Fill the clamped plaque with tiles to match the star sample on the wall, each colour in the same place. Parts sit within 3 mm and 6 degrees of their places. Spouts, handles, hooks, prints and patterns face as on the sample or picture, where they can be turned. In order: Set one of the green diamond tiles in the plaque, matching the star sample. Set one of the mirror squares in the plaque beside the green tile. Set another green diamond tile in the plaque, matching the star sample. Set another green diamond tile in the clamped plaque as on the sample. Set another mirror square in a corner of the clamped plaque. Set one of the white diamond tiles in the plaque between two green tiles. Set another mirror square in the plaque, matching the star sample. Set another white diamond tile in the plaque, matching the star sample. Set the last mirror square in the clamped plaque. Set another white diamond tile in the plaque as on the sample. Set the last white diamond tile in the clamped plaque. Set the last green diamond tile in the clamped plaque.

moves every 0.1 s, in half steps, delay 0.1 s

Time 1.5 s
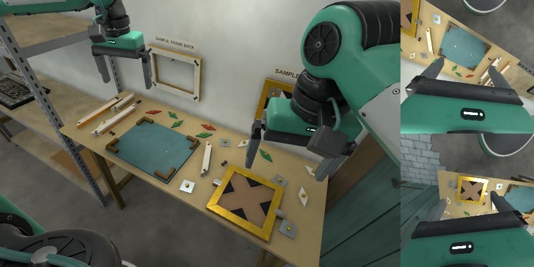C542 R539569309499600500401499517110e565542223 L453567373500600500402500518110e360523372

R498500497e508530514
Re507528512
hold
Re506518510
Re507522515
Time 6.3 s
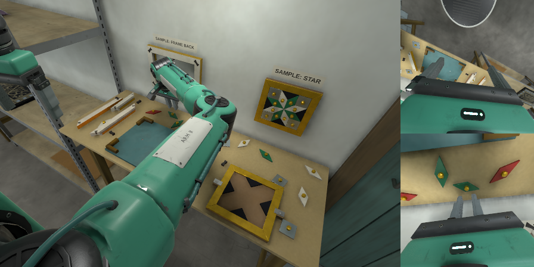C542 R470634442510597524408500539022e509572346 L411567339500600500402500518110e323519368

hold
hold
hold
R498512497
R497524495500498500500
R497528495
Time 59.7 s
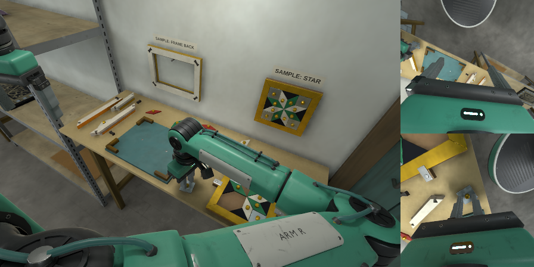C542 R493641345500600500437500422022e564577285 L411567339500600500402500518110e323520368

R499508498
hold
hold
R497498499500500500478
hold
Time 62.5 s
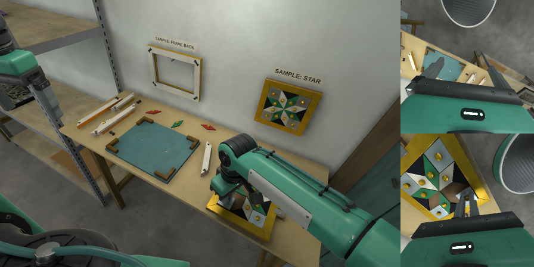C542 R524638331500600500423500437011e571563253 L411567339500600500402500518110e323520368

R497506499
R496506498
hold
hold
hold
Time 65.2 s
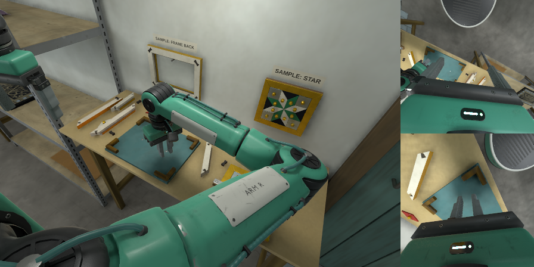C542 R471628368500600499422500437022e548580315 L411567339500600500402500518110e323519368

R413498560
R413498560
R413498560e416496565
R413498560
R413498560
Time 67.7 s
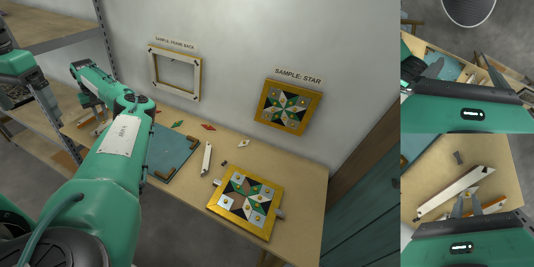C542 R396638420500600500423500436022e460578352 L411567339501600500402501518110e323519368

R502518496
R501508497
hold
hold
R502498496500500500478
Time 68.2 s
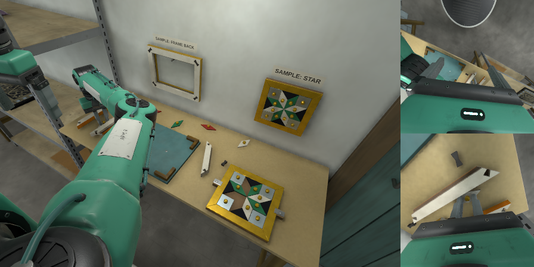C542 R396642420500600500423500436022e460580351 L411567339501600500402501518110e323519368

hold
hold
R502498499
R502494499
R501466497
R504438495
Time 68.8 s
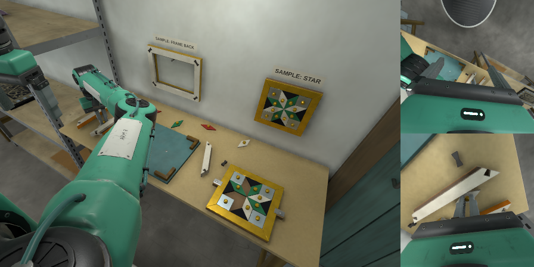C542 R396642420500600500423500436011e460580351 L411567339501600500402501518110e323519368

R519430486500506500500
R538440474500512500500e559482508
R563456461500518500500e591492503
R582470450500522500500
R593486441498522501500
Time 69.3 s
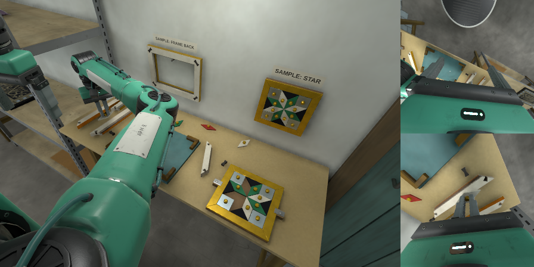C542 R405627414500600501417501444011e474575353 L411567339501600500402501518110e323519368

R595496440497522499500
R595500440497524499500
R595500440499524498500e603514465
R596500439500522500500
R595500440500522500500
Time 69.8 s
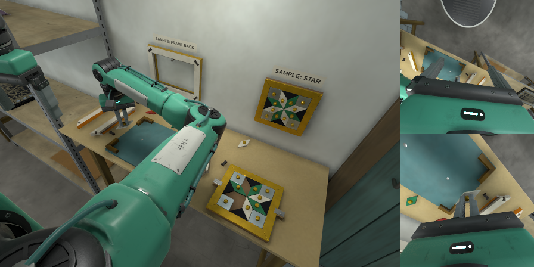C542 R430626399500600501407501462011e504580346 L411567339501600500402501518110e323519368

R595500440497524499500
R595498440497524499500
R595500440500522500500
R593500441500522500500e586502433
R593500441499524498500e580496432
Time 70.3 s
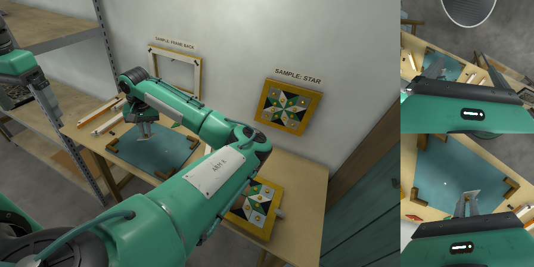C542 R455626384500600501402500482011e529583332 L411567339500600500402501518110e323519368

R593500441497524499500e577494427
R593500441498522501500
R592498439500522500500
R592498439499522498500
R591498442499524498500
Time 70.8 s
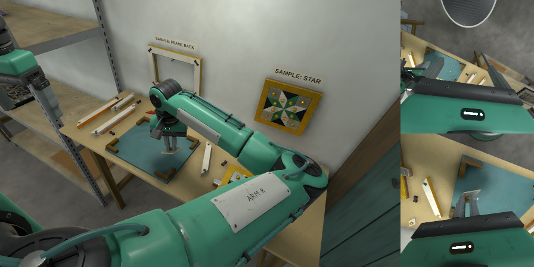C542 R480626368500600501400500503011e550582311 L411567339500600500402500518110e323519368

R591498442500524500500
R591498442500522500500
R590498440499522498500
R588498441499522498500
R591498442500522500500
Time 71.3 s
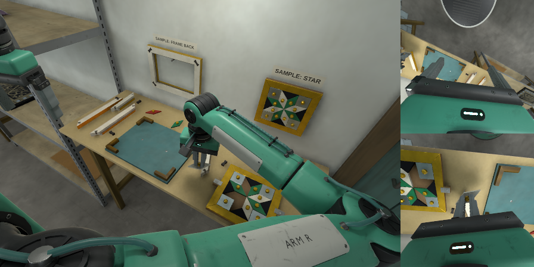C542 R505626353500600500403500524011e565576285 L411567339500600500402500518110e323519368

R591502442500522500500
R586510445500522500500
R576520449500522500500
R560532461499518498500
R540540473499514498500
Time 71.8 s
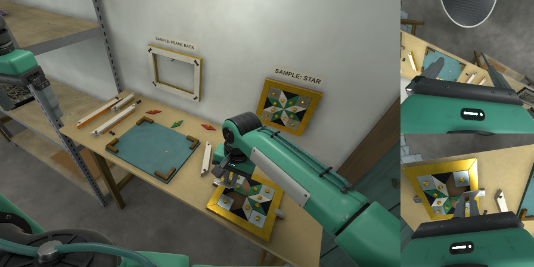C542 R528630339500600500410500543011e571566258 L411567339500600500402500518110e323520368

R520538487500508500500
R504528495
R499514498
hold
hold
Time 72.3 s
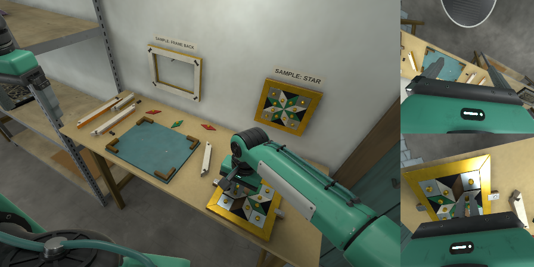C542 R532638337500600500412500548011e571565254 L411567339500600500402500518110e323520368

hold
R497500499
R497504499500498500500
R496506498
R497508499
R497508499
R497506499
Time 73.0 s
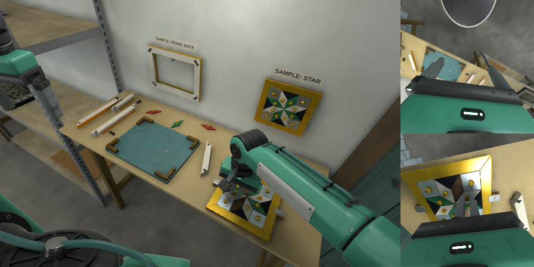C542 R532639337500600500412500547011e571565254 L411567339500600500402500518110e323520368

hold
hold
R497500499500500500511
hold
hold
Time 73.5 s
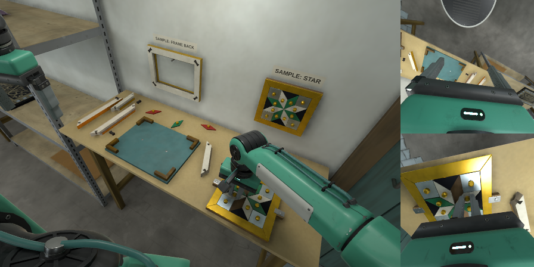C542 R531641337500600500412500547022e571565254 L411567339500600500402500518110e323520368

hold
R499490498
R499476498
R501462509503500498500
R507454526505500497500
R512456551507500496500e499504533
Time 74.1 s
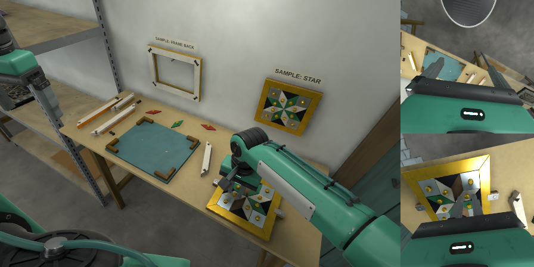C542 R532637338500600501412500547022e571565254 L411567339500600500402500518110e323520368

R521468576509502495500
R526480592509502495500
R526492597510500494500
R525496599510500494500
R525498599510500494500
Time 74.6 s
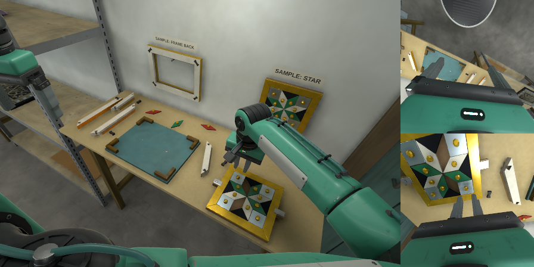C542 R537630358504600508412500547022e570569267 L411567339500600500402500518110e323520368

R527496601512502493500
R527496601513502494500e480514571
R526498597513500494500e477514570
R527498594512500493500e475516567
R521508581510500494500e474520561
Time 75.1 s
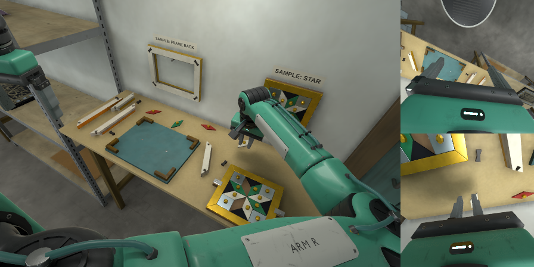C542 R545630385509598517412500548022e565574285 L411566339500600500402500518110e323519368

R517520562509500495500e479514546
R510530539e483518527
R505526516503500498500e491514515
R499518503
R498506497
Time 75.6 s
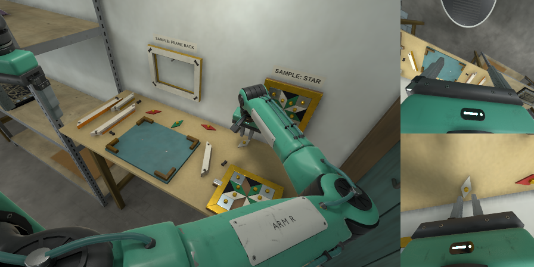C542 R549635399512597522412500548022e560578295 L411567339500600500402500518110e323519368

hold
hold
hold
R500512500
R500524500
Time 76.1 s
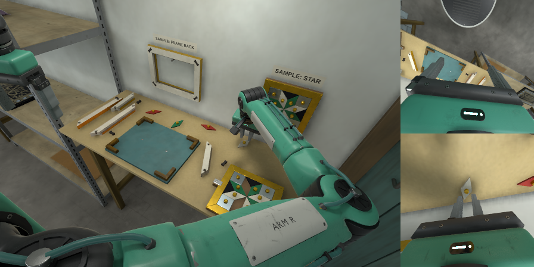C542 R549637399512597523412500548022e560579294 L411567339500600500402500518110e323520368

R497526499
R497518499
R496510498
hold
hold
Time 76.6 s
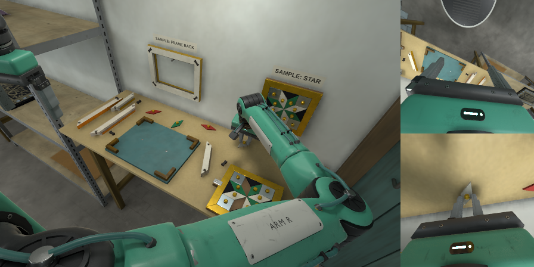C542 R548642399512597523412500548022e560581295 L411567339500600500402500518110e323520368

R499496498500500500478
hold
hold
hold
R499492498
R499476498
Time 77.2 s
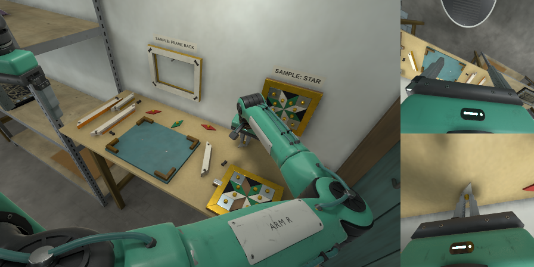C542 R549642399512597522412500548011e560581295 L411567339500600500402500518110e323520368

R497458495502498499500
R495448477502486499500
R492448453500474500500
R489460429500466500500
R486476412500464500500
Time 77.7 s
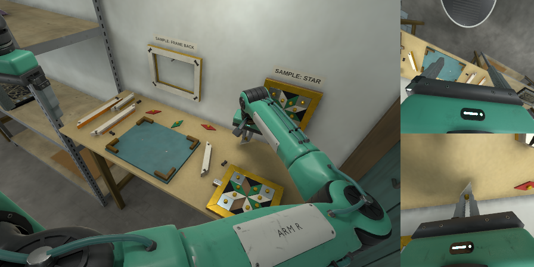C542 R548633394510596524408500539011e563577289 L411567339500600500402500518110e323520368

R486490403498462501500
R486496401498462501500e524462413
R486500401498460501500
R484498402500460500500
R484502402500462500500
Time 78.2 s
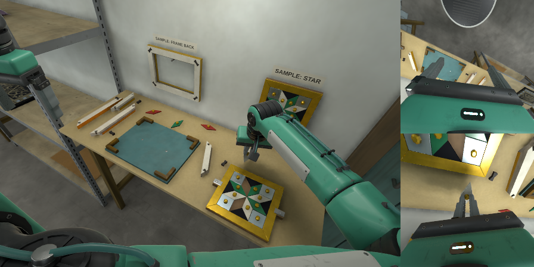C542 R545630370502596526400500506011e570568266 L411566339500600500402500518110e323519368

R486504403498462501500
R488516418498466501500
R491528440500472500500
R495532468500484500500
R497526488
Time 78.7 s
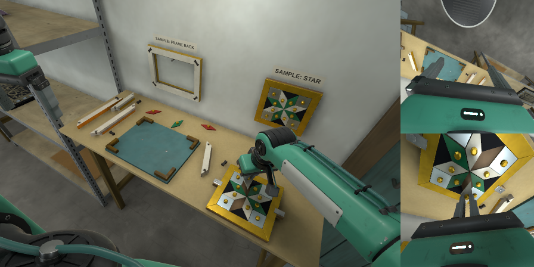C542 R542633348493596526403500474011e571558246 L411566339500600500402500518110e323520368

R499514498
hold
hold
hold
R497500499500498500500
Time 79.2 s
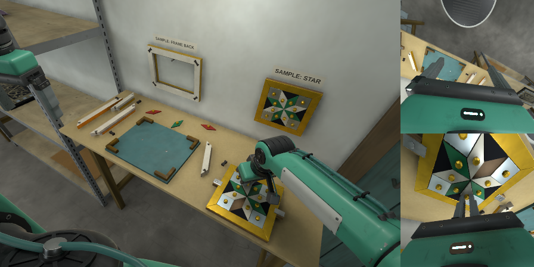C542 R542637346492597525404500472011e571559246 L411567339500600500402500518110e323520368

R497502499
R497506499500498500500
R497506499
R497508499
R497506499
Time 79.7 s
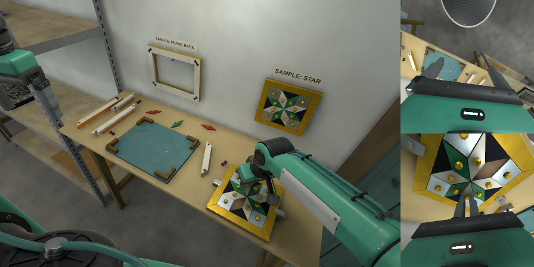C542 R542639347492597525404500471011e571559246 L411567339500600500402500518110e323520368

hold
R499498498
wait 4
R499500498
hold
hold
R498500497500500500511
hold
hold
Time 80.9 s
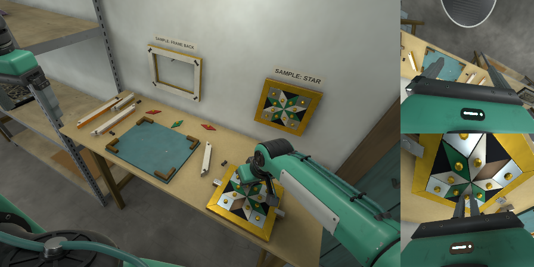C542 R542640346492597525404499471021e571559246 L411567339500600500402500518110e323520368

hold
R497490499
R497476499
R493460507
R480448521499498498500
R462452542499496498500
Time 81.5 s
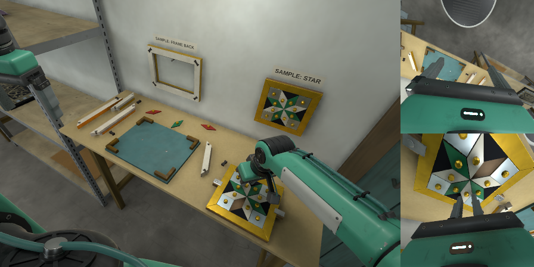C542 R541636347492596525404499471022e571559246 L411567339500600500402500518110e323520368

R444462565499496498500
R435478577497496499500
R429488583497496499500e488548608
R426496583499496498500
R426496583499496498500
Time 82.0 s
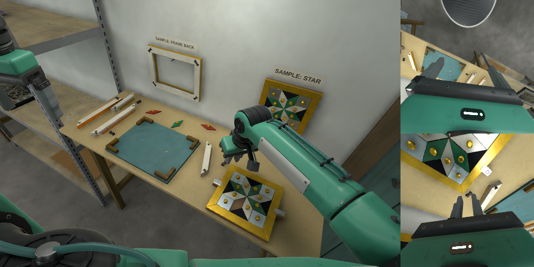C542 R528628364492597523405499467022e570569266 L411567339500600500402500518110e323520368

R428498582499496498500
R429498583499494498500
R427498584
R427498584500496500500
R427498584500496500500e444512600
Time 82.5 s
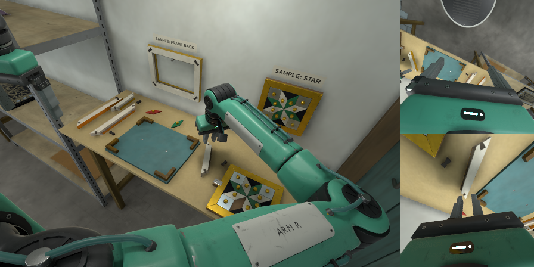C542 R508628386492597521407500463022e561578294 L411567339500600500402500518110e323519368

R429498583499496498500
R429496583499496498500
R428496582499496498500
R430500580500496500500
R431504579500496500500
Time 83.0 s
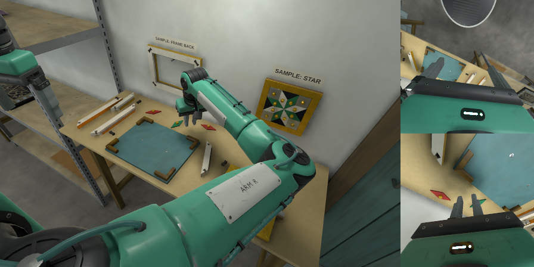C542 R490628409492598519408500460022e544581319 L411567339500600500402500518110e323519368

R441516569500496500500
R456530550499496498500
R476536529
R490530511
R498518501
